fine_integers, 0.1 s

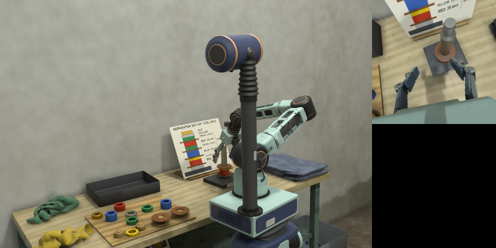R 487 -319 1024, 47 -7 -88, -14 -99 0, 97. Base. Camera -942 1148 1674, 74 -63 -22, -66 -75 -5
48651,-31945,102364,30033,-2174,7536,9683,0,0,0

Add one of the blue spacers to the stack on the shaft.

47871,-29032,103669,30090,-2024,7560,9685,8,21,-3
